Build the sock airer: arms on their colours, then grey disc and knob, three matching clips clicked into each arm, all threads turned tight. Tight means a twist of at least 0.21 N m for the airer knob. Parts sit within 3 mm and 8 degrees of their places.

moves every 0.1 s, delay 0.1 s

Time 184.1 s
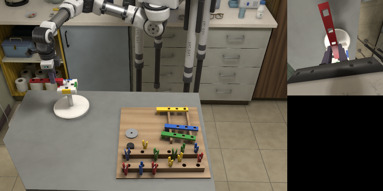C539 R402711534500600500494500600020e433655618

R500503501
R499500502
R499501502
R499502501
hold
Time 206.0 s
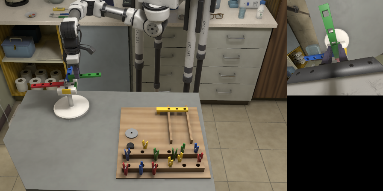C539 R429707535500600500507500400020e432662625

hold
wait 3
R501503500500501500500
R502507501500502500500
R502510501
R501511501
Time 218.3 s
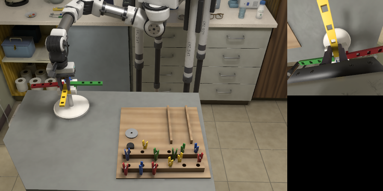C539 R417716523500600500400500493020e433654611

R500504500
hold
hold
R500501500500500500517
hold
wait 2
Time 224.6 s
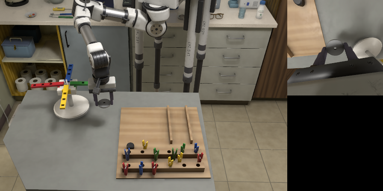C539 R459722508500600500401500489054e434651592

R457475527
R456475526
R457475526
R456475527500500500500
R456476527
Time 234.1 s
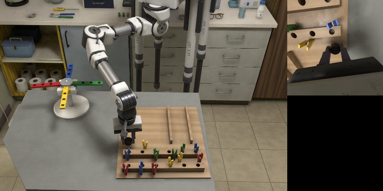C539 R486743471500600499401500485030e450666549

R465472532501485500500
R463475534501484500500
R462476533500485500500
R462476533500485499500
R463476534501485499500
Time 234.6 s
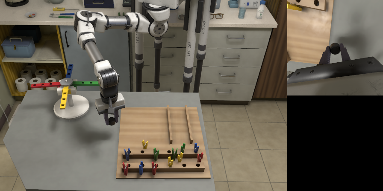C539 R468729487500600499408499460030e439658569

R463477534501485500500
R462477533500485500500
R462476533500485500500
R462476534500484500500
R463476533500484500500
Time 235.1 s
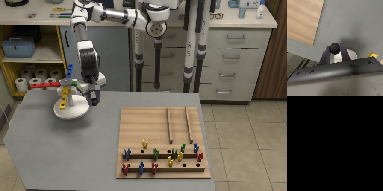C539 R449717505500600499423500437030e434653591

R463477533500485500500
R462477533501485500500
R462477534501485500500
R462477534500485500500
R463479534500485500500
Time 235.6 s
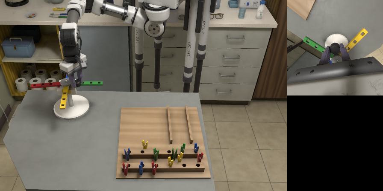C539 R430705522500600500443500418030e433651610

R465488531500486500500
R471498526500488500500
R482508516500492500500
R493511506
R499509500
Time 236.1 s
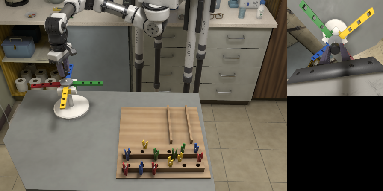C539 R416702535500600499460500408030e434653622

R500504499
hold
hold
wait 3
R501505501
R502510501
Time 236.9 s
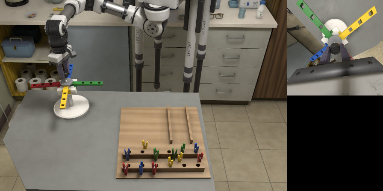C539 R416704534500600500460500408030e434654623

R501513500
R500514500
R500512500
R500509500
hold
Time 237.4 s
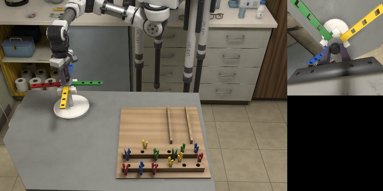C539 R416710535500600500460500408030e433657623

hold
R500501500
hold
R500501500500509500500
R500501500501525500500
R500501500501540500500
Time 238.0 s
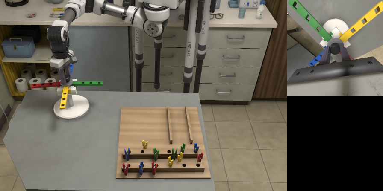C539 R416711535500600500452500412030e433657623

R500501500501549500500
R500501500501553500500
R500501500501555500500
R500501500501555500500
R500501500501555500500
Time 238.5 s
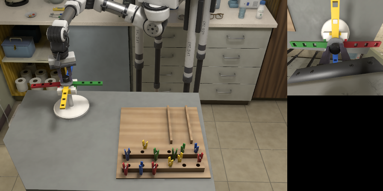C539 R416711535500600500402500482030e435652623

R501501500501555500500e501496498
R501501500501555500500e499503500
R501501500500555500500
R501501500500555500500e500499500
R501501500501556500500e499503500
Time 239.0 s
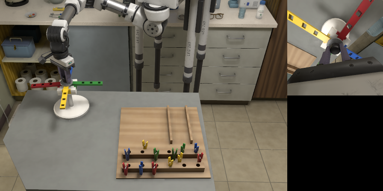C539 R416711535500600500429500571030e436649623

R501501500501556500500
R501501500501555500500e500500499
R501501500501555500500e498504499
R501501500501555500500
R501501499501555500500e499503498
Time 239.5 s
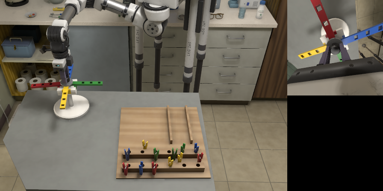C539 R416711535500600499519501598030e435649623

R501501499501555500500e499503498
R501501499501555499500
R501501499501552499500
R501501499501547499500
R501501499501537499510e502493496
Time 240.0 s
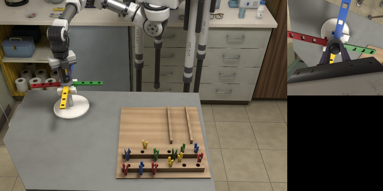C539 R416711535499600499591501542030e436647623

R501501499501524499500
R501501499501512499500
hold
hold
hold
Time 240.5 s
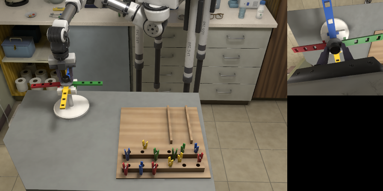C539 R416711535500600500599500513040e437645622

hold
hold
R500500500500483500500
R500500500499466500500
R500500500499453500500
R499500500500448500500
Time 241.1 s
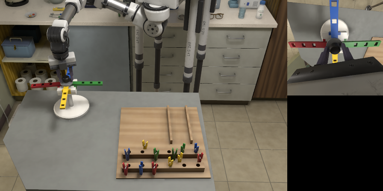C539 R416711535500600500594500535040e436646622

R500500500500445500500
R500500499500445500500
R500500500500445500500
R500500500500444499500e495517500
R500500500499444499500
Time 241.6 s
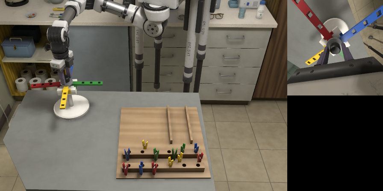C539 R416711535500600500527500596040e434653623

R500501500499444499500
R500501500499445500500
R501500500500445500500
R500500500500444500500
R500500500499444500500
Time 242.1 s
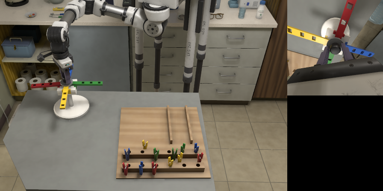C539 R416711535500600500435500576040e433660623

R500500500499444500500
R500500500499445500500
R500500500500445500500
R500501500500444499500
R500500499500444500500
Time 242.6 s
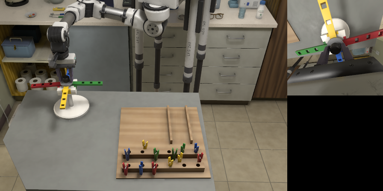C539 R416711535500600500401500488040e432664623

R500500500499444500500
R500500500499444500500
R500500500500445499500
R500500500500445500500
R500500500500444500500e501495501
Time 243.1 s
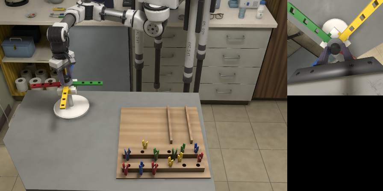C539 R416711535500600500455500411040e431668622

R500500500500444500500
R500500500500445500500
R500500500499445499500
R500500500499445499500
R500500500500449500500
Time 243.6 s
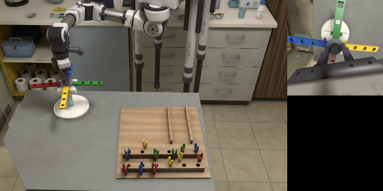C539 R416711535500600500549500413040e431668622

R500501500500456500487
R500500500500470500500
R500500500500483500500
R500500500500493500500
hold
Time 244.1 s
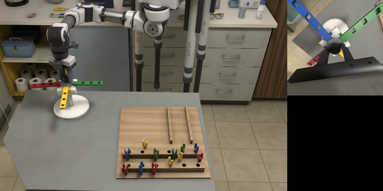C539 R416711535500600500592500460038e431670622

R501500500
hold
R501500500500500500496
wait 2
R501500500500517500500
R500500500500534500500
R500500500500547500500
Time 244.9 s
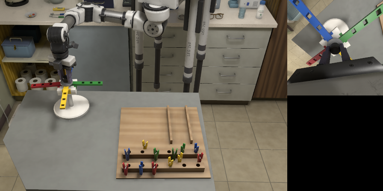C539 R416711535500600500590500456030e431670622

R500500500501552500500
R500500500501555500500
R500500500501555500500
R500500500501555500500
R500500500501556500500
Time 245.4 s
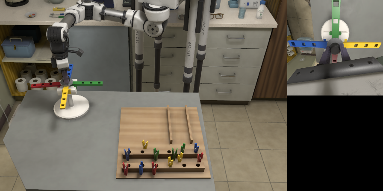C539 R416711535500600500521499402030e431667623

R500500500501556500500
R500500500501555500500
R500500500502555500500
R500500500502555500500
R500500499502556500500
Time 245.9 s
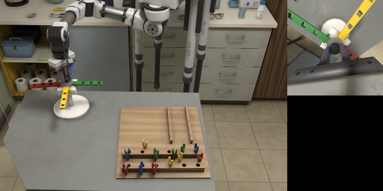C539 R416712535500600499431499428030e432662624

R500500499501556500500
R500500499501555500500
R500500499501555500500
R500500499501555499500
R499500499501556499500
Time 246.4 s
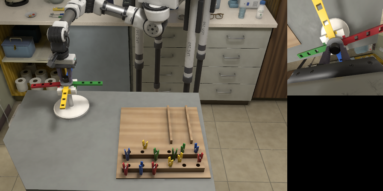C539 R416712535499600499401499517030e433657623

R499500499501556500500
R499500499501555500500
R499500499500555500500
R499499499501555500500
R499500500501556500500e499501499
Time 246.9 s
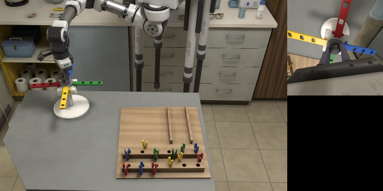C539 R416712535500600500459500591030e435650623

R499500500501556500500
R499500500501555500500e500498498
R499500500501555500500e500498498
R499500500501555500500e499502499
R499499500501555500500
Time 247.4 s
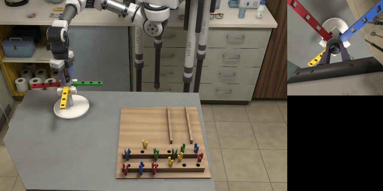C539 R416712535500600499552501585030e436649623

R499499500502550500500
R499499500502543500510e503490496
R499499500501530500500
R499499500501518500500
hold
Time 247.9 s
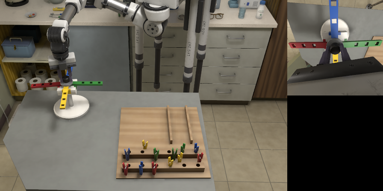C539 R416712535500600499597501522030e437646622

hold
hold
hold
R500500500500500499500
hold
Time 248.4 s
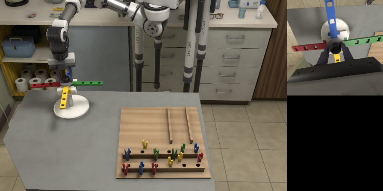C539 R416712535500600500599500516040e437645622

hold
R500500500500483500500
R501500500500466500500
R500501500500454500500
R500500500500448500500
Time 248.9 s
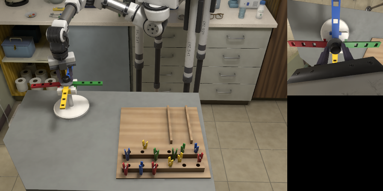C539 R416712535500600500593500537040e436647622

R500500500500445500500
R500500500499445500500
R500501500499445500500
R500500500500445500500
R501500500500445500500
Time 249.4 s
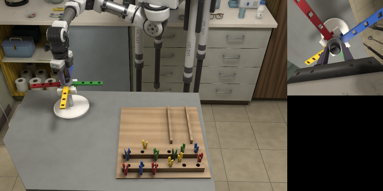C539 R416712535500600500525500597040e434653623

R500500500500445500500e496515500
R500500500499444499500
R500500500499444499500
R500500500499445500500
R500500500500445500500
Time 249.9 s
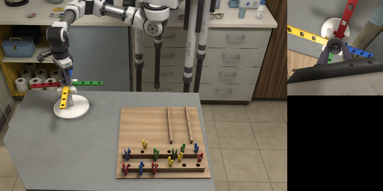C539 R416712535500600500433500574040e432660623

R500501500500445500500
R500500500500445500500
R500500500499445500500
R500500500499444499500
R500500500500444499500
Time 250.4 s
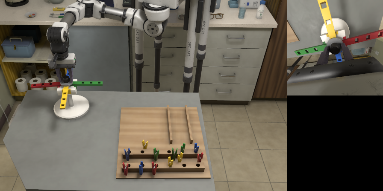C539 R416712535500600500401500487040e432664623

R500500500500445500500
R500500500499445500500
R500501500499445500500
R500500500500445500500
R500500500500445500500e500499499
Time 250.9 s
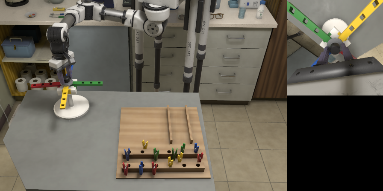C539 R416712535500600500455500411040e431668623

R500500500500445499500e501493500
R500500500500444499500
R500500500499444500500
R500500500499446500500
R500500500500450500500
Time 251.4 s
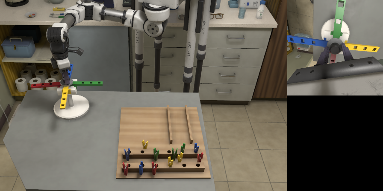C539 R416712535500600500549500413040e431667622

R500500500500457500487
R500500500500470499500
R500500500500483500500
R500500499500493500500
R500500500
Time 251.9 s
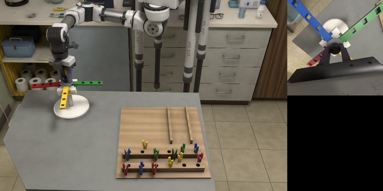C539 R416712535500600500592500460030e431669622

hold
R500500500500500500496
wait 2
R500500500500516500500
R500500500500534500500
R500500500500547500500
